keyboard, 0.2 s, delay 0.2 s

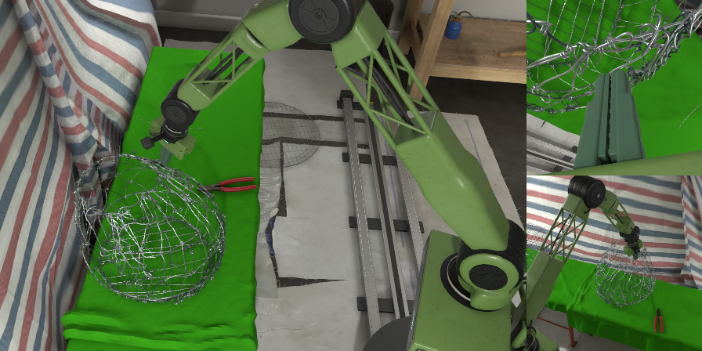R -182 1108 1151, -26 96 13, -79 -28 54, 0. Camera 1408, 6 70 71, 100 -8 0

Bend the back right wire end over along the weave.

> a19 r14 w6 i2 q8 l1
